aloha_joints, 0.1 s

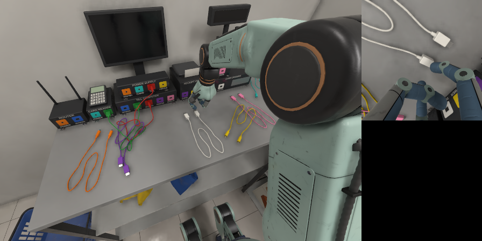R joints 10 10 92 4 58 -13, 518 -79 49, 12 0 -99, 99 2 12, 37, tips 0 29 102, 22 13 147, -22 12 147. Torso joints 48. Base. Head -21 47. Camera 90 182 490, 64 -24 -73, -35 -94 0
[0.177, 0.180, 1.602, 0.074, 1.009, -0.225, 0.26, 0.000, 0.029, 0.102, 0.022, 0.013, 0.147, -0.022, 0.012, 0.147, 0.048, 0.000, 0.000, 0.000, -0.360, 0.820]

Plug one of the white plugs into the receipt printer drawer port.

[0.177, 0.180, 1.610, 0.074, 1.002, -0.224, 0.26, 0.000, 0.029, 0.102, 0.022, 0.013, 0.146, -0.022, 0.012, 0.147, 0.048, 0.000, 0.000, 0.000, -0.360, 0.820]
